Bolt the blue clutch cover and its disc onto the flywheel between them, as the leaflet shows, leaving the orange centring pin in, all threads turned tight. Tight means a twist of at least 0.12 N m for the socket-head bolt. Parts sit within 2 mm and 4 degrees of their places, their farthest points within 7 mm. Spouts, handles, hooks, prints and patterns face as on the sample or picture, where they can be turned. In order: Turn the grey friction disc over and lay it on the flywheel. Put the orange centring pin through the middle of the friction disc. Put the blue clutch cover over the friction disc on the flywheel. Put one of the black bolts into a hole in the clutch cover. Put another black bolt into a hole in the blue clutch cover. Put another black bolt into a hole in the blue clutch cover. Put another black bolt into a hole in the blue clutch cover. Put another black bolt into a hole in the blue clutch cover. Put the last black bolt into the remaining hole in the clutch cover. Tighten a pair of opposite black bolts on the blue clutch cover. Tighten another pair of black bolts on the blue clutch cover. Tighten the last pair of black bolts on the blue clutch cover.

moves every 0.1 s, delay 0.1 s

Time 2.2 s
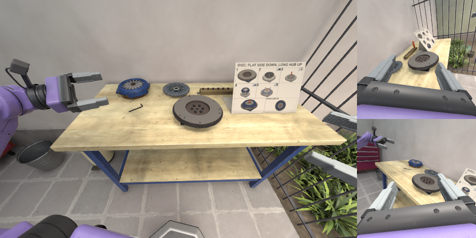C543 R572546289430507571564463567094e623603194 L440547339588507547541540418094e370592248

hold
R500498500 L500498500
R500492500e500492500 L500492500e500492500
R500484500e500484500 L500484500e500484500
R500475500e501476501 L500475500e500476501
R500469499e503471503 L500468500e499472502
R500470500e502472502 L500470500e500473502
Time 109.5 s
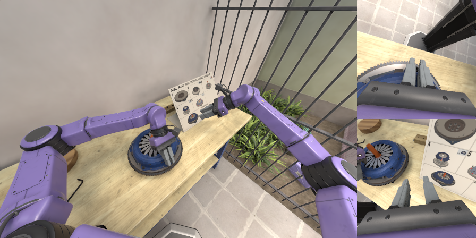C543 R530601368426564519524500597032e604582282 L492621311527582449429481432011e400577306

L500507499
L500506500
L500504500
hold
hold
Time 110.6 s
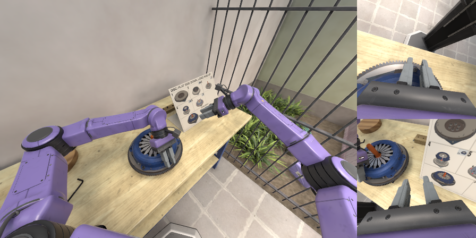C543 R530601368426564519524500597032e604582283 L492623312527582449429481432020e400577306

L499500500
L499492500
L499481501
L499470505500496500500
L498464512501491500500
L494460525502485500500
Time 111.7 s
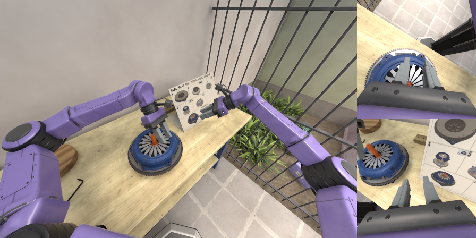C543 R530601368426564519524500597032e604582282 L487601331541583463452485414032e397570303

L480493568504478499500
L480499569504479499500
L480504570504479499500
L479509569504478499500
L479515569504478499500
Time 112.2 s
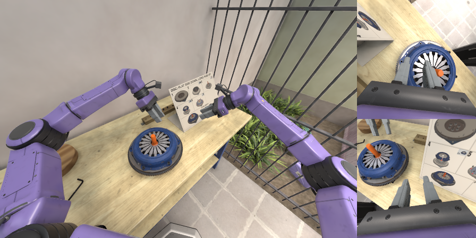C543 R530601368426564519524500597032e604582282 L479599360552584481481490402032e399569305

L479519568504478499500
L480524566504478500500
L481529565504478500500
L481534562504478500500
L482538560505478499500
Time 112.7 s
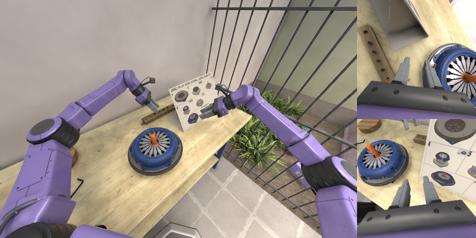C543 R530601368426564519524500597032e604582282 L470607388555583502513494401032e406571309

L483542554505479499500
L485543547504480500500
L488538537503484500500
L492531527503487500500
L495520516
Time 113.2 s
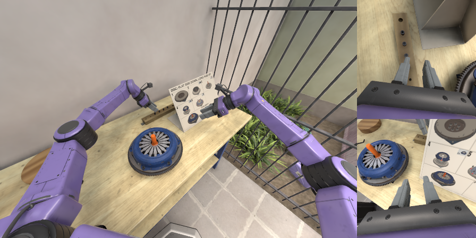C543 R530601368426564519524500597032e604582282 L463623408553582521539498408032e416578314

L498511507
hold
hold
hold
hold
L500508500500499500491
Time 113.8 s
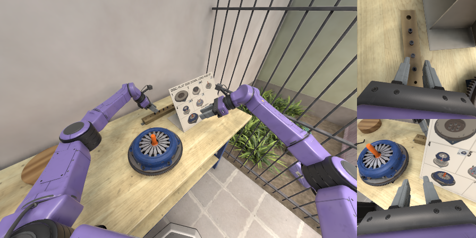C543 R530601368426564519524500597032e604582282 L462627411552582525544500410032e418580315

L500515501
L500518501
L500515501
L500509500
hold
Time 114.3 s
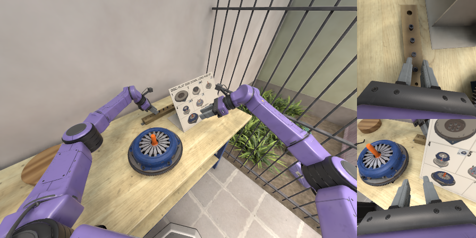C543 R530601368426564519524500597032e604582282 L462632411551582526544500410023e419583315

hold
hold
L500500500500500500477
hold
hold
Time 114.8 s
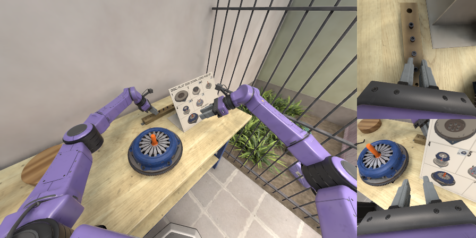C543 R530601368426564519524500597032e604582282 L462633411551582526544500410011e419583315

hold
L500495499
L500485500
L501475498
L503467495500501500500
L508461487
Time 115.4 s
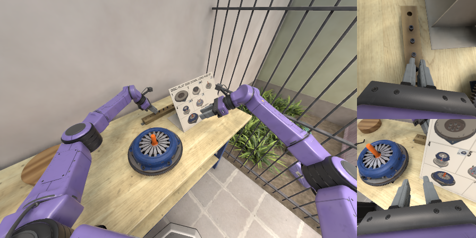C543 R530601368426564519524500597032e604582282 L462630411551582526544500410011e418581315

L514455478500502500500
L520454467
L525458458499503500500e469488484
L529466451
L532473447499503500500
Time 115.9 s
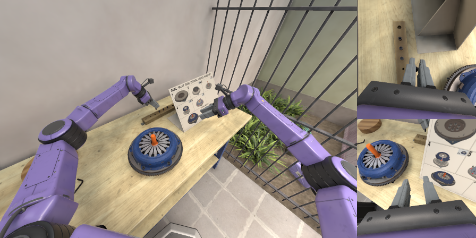C543 R530601368426564519524500597032e604582282 L468612402552582525543501410011e408575310

L534480445
L535487443500503500500
L536493442
L536499442499503500500
L536503442
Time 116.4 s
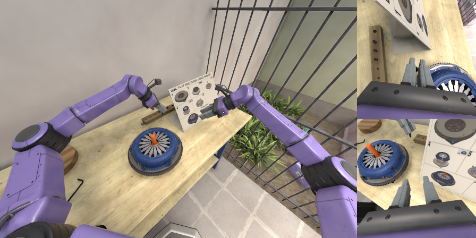C543 R530601368426564519524500597032e604583282 L482604379552582524540501408011e398573304

L535508443499503499500
L535513443
L534517444500503500500
L532521447
L530524451500502500500e504510504
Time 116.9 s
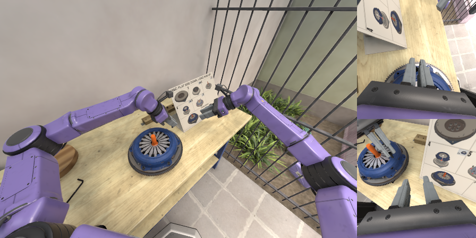C543 R530601368426564519524500597032e604583282 L497608355553582521537500407011e395573302

L525525459499502499500
L520523468
L513517478
L507510488500501500500
hold
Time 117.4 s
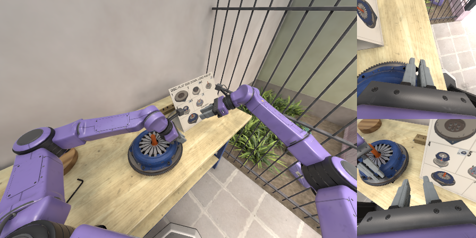C543 R530601368426564519524500597032e604582282 L507617338554582520535500406011e397577304

hold
hold
L494502513
L489504524
L487505527
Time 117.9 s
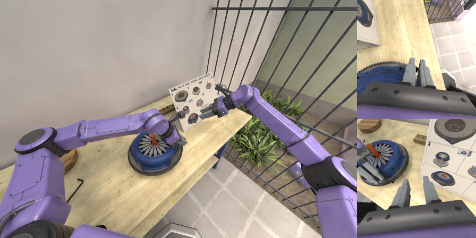C543 R530601368426564519524500597032e604582282 L508618338554582520534500406011e397577304

L490506520
L494506511
L498506504
L499507501
L500508500
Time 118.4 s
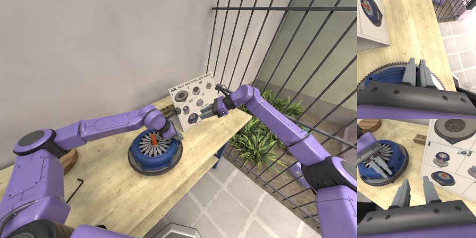C543 R530601368426564519524500597032e604582282 L504621346554582519534500406011e397578303

L500507500
hold
hold
hold
L500501500
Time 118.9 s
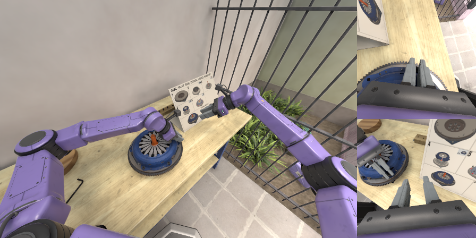C543 R530601368426564519524500597032e604582282 L504623346554582520534500406011e397579303

L500503500500500500510
L500503500500500500509
hold
hold
L500498500
L500490500
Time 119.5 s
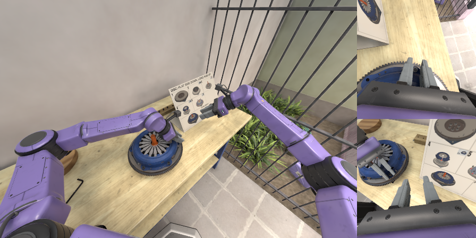C543 R530601368426564519524500597032e604582282 L504624346554582520534500406020e397579303

L500480500
L499471502500498500500
L497465506500495500500
L494457514500492500500
L490452522500489500512
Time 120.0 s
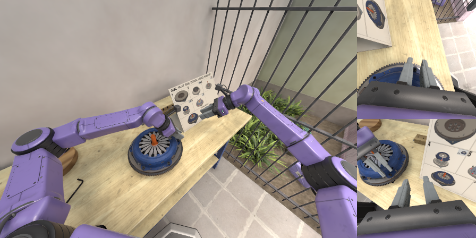C543 R530601368426564519524500597032e604582282 L503616347554582521536500407020e397576303

L485452531500488500500e504485502
L481457539500488500500
L477465547500488500500
L474474553500488500500
L473484556500487500500
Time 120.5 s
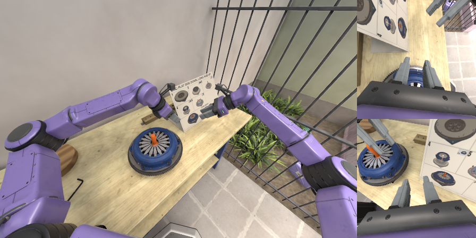C543 R530601368426564519524500597032e604582282 L497597360549582529551500414032e398569304

L472493557500487500500
L471503558500487500500
L471511557501487500500
L472519556501488501500
L473525554501488501500
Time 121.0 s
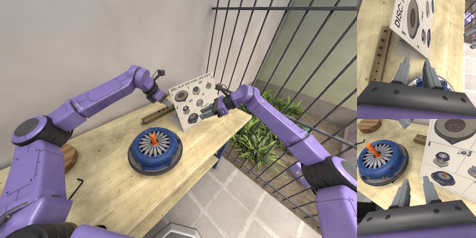C543 R530601368426564519524500597032e604582282 L485594384543582537566499425032e402567307

L474532551501487501500
L476537548501487500500
L478542544501487500500
L479546540501487500500
L482548535501488500500
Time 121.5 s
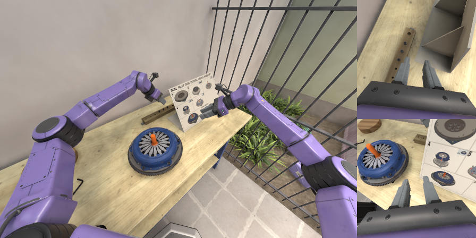C543 R530601368426564519524500597032e604582282 L475607405536582544578500438032e409572311

L485547530501489500500
L488542523500491500500
L491534516500493501500
L495522509
L498510504501498500500
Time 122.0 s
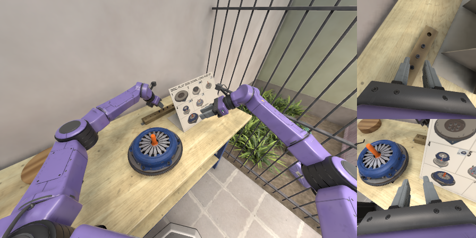C543 R530601368426564519524500597032e604582282 L468625417529582549587499450032e417579314

L499503501501499500500
hold
hold
hold
L500508500500500500491
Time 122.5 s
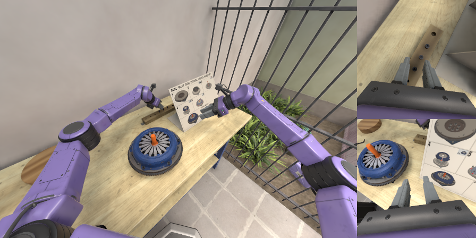C543 R530601368426564519524500597032e604582282 L468627419528582550588500452032e418580315

L500515500
L500518499
L499515500
hold
hold
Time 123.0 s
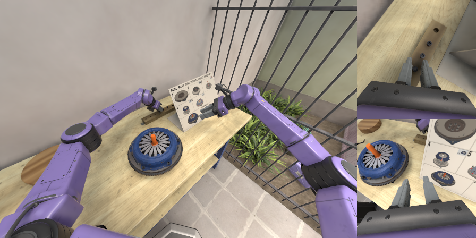C543 R530601368426564519524500597032e604582282 L468633418528582550588500452023e418582314

hold
L500500500500500500477
hold
hold
hold
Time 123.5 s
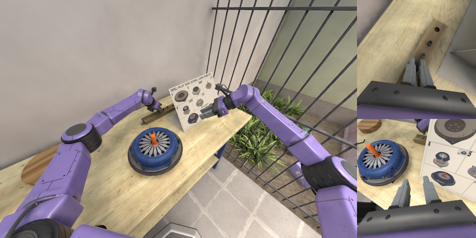C543 R530601368426564519524500597032e604582282 L468633419528582550588500452011e418582315

L501499499
L501491499
L500481499
L500471495
L501468487e486489496
L502467472
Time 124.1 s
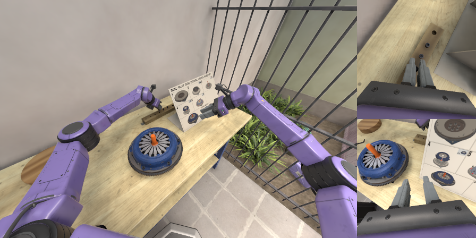C543 R530601368426564519524500597032e604582282 L468627418528582550588500452011e417580314

L503469458
L504475446500499500500
L504482440
L505491437
L505496436
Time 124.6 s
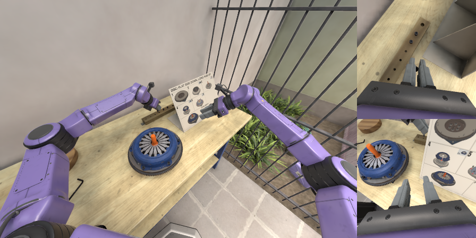C543 R530601368426564519524500597032e604582282 L469616399527581552588501453011e402575307

L505502438
L504505443
L504507453
L503508463
L502506477
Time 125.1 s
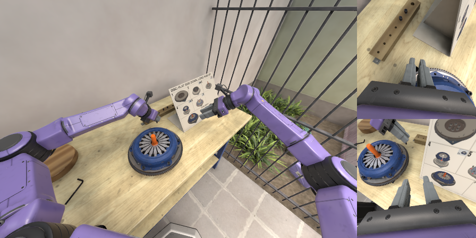C543 R530601368426564519524500597032e604582283 L471616375527581551588501453011e390574297

L501504489499500500500
hold
hold
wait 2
L519502496e509503510
L536504492e519503519
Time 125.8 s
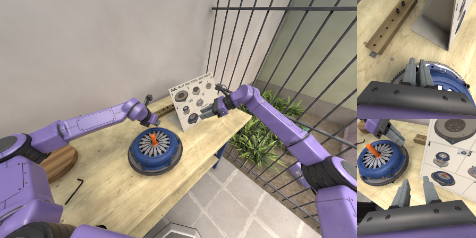C543 R530601368426564519524500597032e604582282 L471618371527582551588500453011e388574295

L541506490e522503521
L533506492e517503516
L519507496
L508506498
L501507499
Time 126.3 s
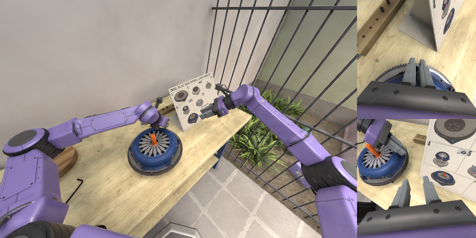C543 R530601368426564519524500597032e604582282 L484620368527582551588500453011e394575302

L500508499
L500507500
hold
hold
hold
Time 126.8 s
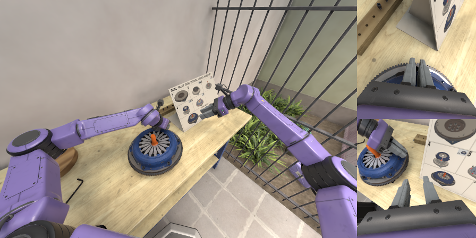C543 R530601368426564519524500597032e604582282 L484623368527582551588500453011e395577302

hold
L500501500
L501502500500500500510
L500503500500500500509
hold
hold
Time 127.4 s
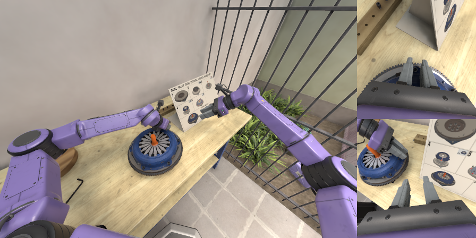C543 R530601368426564519524500597032e604582282 L484623368527582551588500453020e395577302

L500498500
L500490500
L499480500
L493472501501502499500
L486468502503504498500
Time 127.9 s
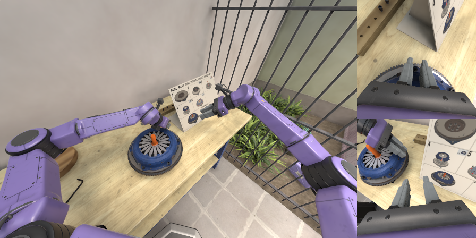C543 R530601368426564519524500597032e604582282 L484620368527582551588500453020e395576302

L475464511504507496500
L468462521505509495512
L465469535506510494500
L468480547507511494500
L475495555507511494500
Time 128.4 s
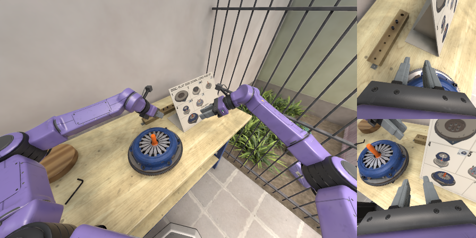C543 R530601368426564519524500597032e604582283 L473606376538577552582498443032e388573296

L482506560507511494500
L490517561507511494500
L496524560507510494500e527522524
L503530558507510494500e534524527
L508534555507510495500e542527529
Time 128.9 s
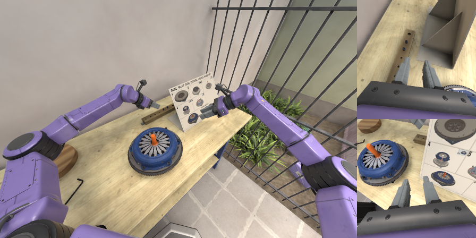C543 R530601368426564519524500597032e604582282 L467610401553568551571497430032e393578300

L514536550507510495500e548526528
L517535544507509495500
L518531534506508496500
L516525524504506497500
L512517513
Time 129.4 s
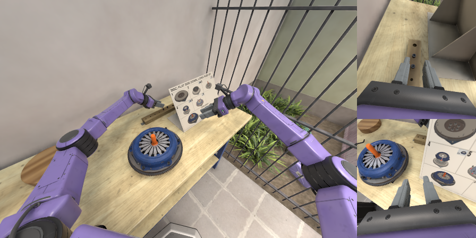C543 R530601368426564519524500597032e604582282 L472623420564559549561500421032e413587312

L507508506501501499500
hold
hold
hold
hold
hold
